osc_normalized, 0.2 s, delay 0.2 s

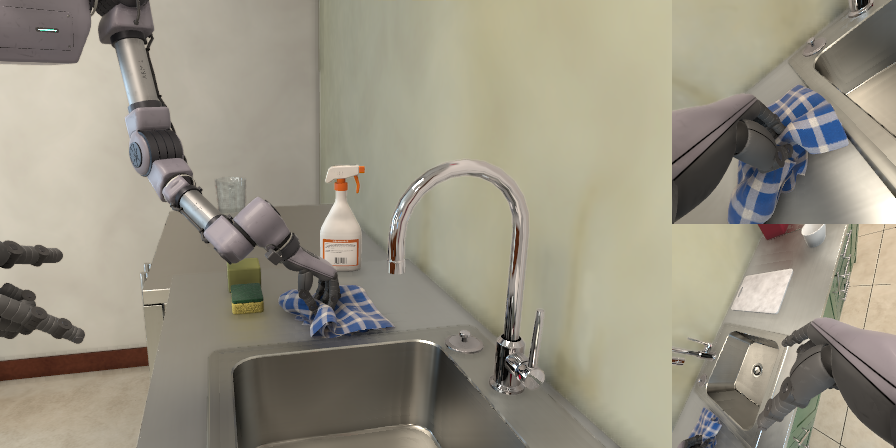R 649 -154 246, -5 88 -46, 82 -23 -53, 71, tips 15 -12 123, 26 103 125, 5 43 74, -11 40 66, -27 38 60. L 503 360 22, 2 3 -100, -50 -86 -3, 0, tips 17 -44 121, 22 -59 126, 5 -57 126, -11 -52 122, -29 -52 109. Base. Camera 1217 -320 458, -68 69 -25, 71 70 0

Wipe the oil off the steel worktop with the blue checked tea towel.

[0.000, 0.000, 0.000, 0.000, 0.000, 0.000, -0.46, 0.000, 0.000, 0.000, 0.000, 0.000, 0.000, 0.000, 0.000, 0.000, 0.000, 0.000, 0.000, 0.000, 0.000, 0.000, -0.077, 0.145, -0.005, 0.000, 0.000, 0.000, 1.00, 0.000, 0.000, 0.000, 0.000, 0.000, 0.000, 0.000, 0.000, 0.000, 0.000, 0.000, 0.000, 0.000, 0.000, 0.000, 0.000, 0.000, 0.000]
